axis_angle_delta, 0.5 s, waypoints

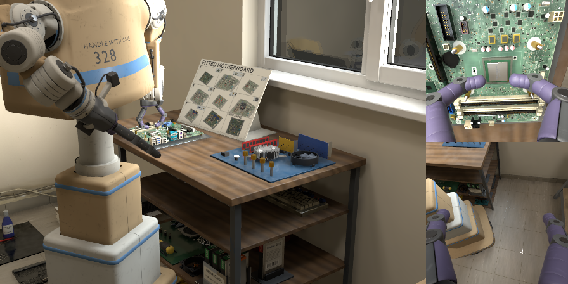R 323 -312 315, 19 74 -65, 93 -35 -12, 126, tips 0 -74 146, 0 74 147. L -182 616 38, 0 -1 -100, -48 -88 1, 29, tips 0 23 130, 0 -22 130. Base. Camera 921 -1224 651, -39 87 -30, 91 41 -1

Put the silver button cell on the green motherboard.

right position: 0.0 0.1 0.3; rotation: 0.79 0.41 0.45 0.1
left position: 0.0 0.0 0.7; rotation: -0.63 -0.77 -0.04 0.1; thumb: 0.0 0.1 0.0; index: 0.0 0.1 0.0
